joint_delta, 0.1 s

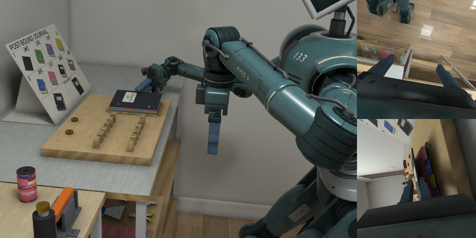R joints 41 36 -7 54 -78 79 1, 616 -330 74, 48 83 -30, 1 -34 -94, 17. L joints 104 77 -80 127 109 -106 53, 320 305 201, -1 -2 -100, 0 100 -2, 110. Torso joints 354. Base. Camera 315 1182 586, 9 -92 -37, -99 -12 5

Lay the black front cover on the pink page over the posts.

R517529472515462501499500 B500500500
